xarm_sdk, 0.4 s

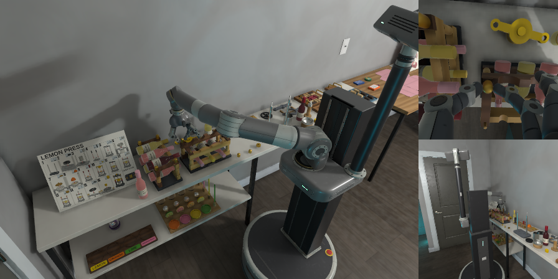R 448 -565 966, -3 0 -100, -100 -1 3, 19, tips 0 -22 175, 30 94 176, 0 20 177, -30 95 177. Base. Camera 911 565 1906, -39 -68 -62, -86 50 -1
arm.set_servo_cartesian([447.8, -564.8, 965.6, 178.1, 0.1, -89.7])
arm.set_gripper_position(104)
arm.move_thumb(0.0, -22.3, 174.9)
arm.move_index(30.3, 94.0, 176.3)
arm.move_middle(0.0, 19.6, 177.3)
arm.move_ring(-30.3, 94.6, 176.7)
base.move(0.0, 0.0, 0.0)

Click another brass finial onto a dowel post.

arm.set_servo_cartesian([447.2, -564.7, 966.8, 178.1, 0.1, -89.6])
arm.set_gripper_position(135)
arm.move_thumb(0.0, -23.7, 175.0)
arm.move_index(30.3, 105.0, 170.3)
arm.move_middle(0.0, 23.4, 177.4)
arm.move_ring(-30.3, 105.6, 170.7)
